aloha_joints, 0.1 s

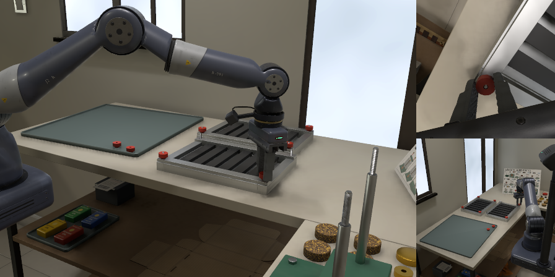R joints 59 67 36 0 78 163, 394 -548 50, 0 1 -100, 66 75 1, 25. Torso joints 511. Base. Camera -505 -889 445, 83 46 -31, 49 -87 1
[1.025, 1.163, 0.633, 0.005, 1.356, 2.842, 0.22, 0.511, 0.000, 0.000, 0.000]

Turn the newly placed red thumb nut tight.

[1.025, 1.165, 0.630, 0.005, 1.361, 2.846, 0.15, 0.511, 0.000, 0.000, 0.000]
